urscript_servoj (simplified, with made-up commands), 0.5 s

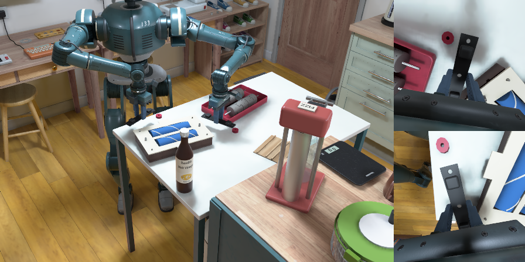R joints 95 10 -108 103 -89 73 -45, 371 20 82, 0 0 -100, 68 73 0, 31. L joints 53 72 -62 108 -103 86 85, 407 367 68, 1 0 -100, 78 -63 1, 31. Torso joints 405. Base. Camera 1961 92 1099, -81 9 -57, 10 99 2
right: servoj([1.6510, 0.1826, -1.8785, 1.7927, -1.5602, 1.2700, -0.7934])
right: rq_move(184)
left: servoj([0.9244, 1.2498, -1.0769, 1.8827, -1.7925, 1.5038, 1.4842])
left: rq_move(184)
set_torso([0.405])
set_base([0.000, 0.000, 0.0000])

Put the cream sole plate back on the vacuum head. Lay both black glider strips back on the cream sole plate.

right: servoj([1.6223, 0.0827, -1.7993, 1.3394, -1.4671, 1.3736, -1.8783])
right: rq_move(255)
left: servoj([1.0448, 1.0394, -1.0785, 1.8895, -1.8017, 1.6723, 1.1982])
left: rq_move(255)
set_base([0.000, 0.000, 0.0002])
